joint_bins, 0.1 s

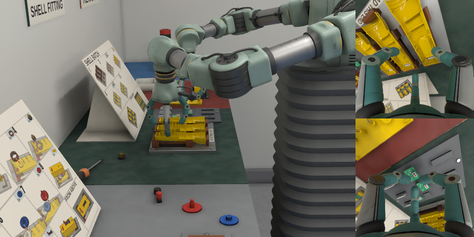R joints 74 49 -84 98 -134 103 77, 501 -288 48, 0 0 -100, -50 87 0, 20, tips 0 -18 133, 16 9 133, -15 9 133. L joints 71 19 -73 81 -137 106 114, 555 47 67, -1 -19 -98, -1 98 -19, 81, tips 0 48 147, 39 -22 147, -45 -24 147. Torso joints 358. Base. Camera 457 1388 519, 5 -95 -31, -100 -4 -3

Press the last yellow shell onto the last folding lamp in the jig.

128 128 128 127 128 128 127 35 128 128 128 128 128 128 128 128 128 126 127 128 125 128 125 127 114 128 128 128 127 128 128 128 128 128 128 128 128 128
